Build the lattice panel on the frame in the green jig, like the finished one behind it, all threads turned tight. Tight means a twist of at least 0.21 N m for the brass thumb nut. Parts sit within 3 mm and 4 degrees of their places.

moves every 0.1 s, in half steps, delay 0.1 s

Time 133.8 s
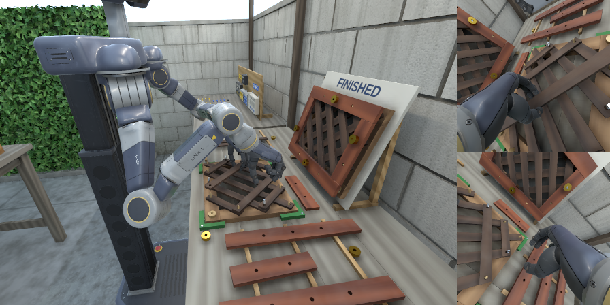C526 R524592396501600500596499529041t514519624i524574626m506575625r490540566l478540559e445591366 L506614457500600500420500560026t516475624i524434626m507434625r490457556l478458550e459577546

hold
L496508502501502497500t499489498
L496516502504504494500
L499520503
L498520501
L498520501
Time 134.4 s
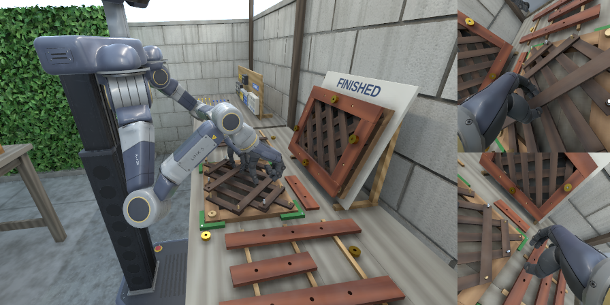C526 R524592396501600500596499529041t514519624i524574626m506575625r490540566l478540559e445591366 L506618457503600502422501562025t514475624i524435625m507434625r490457556l478458550e458578547

L499518503
L496512502
L496504502
Lt502489497
hold
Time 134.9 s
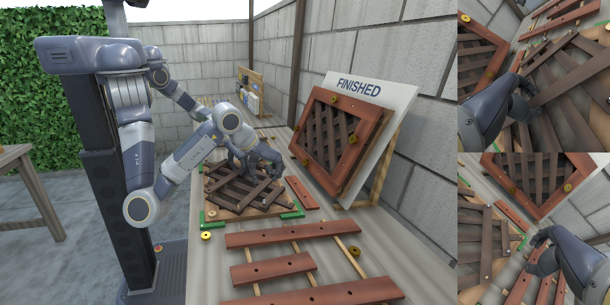C526 R524592396501600500596499529041t514519624i524574626m506575625r490540566l478540559e445591366 L506621458503600501422502562025t514475624i524435625m507434625r490457556l478458550e456579546

L498502501
L498494501
L496486502
hold
L497494499
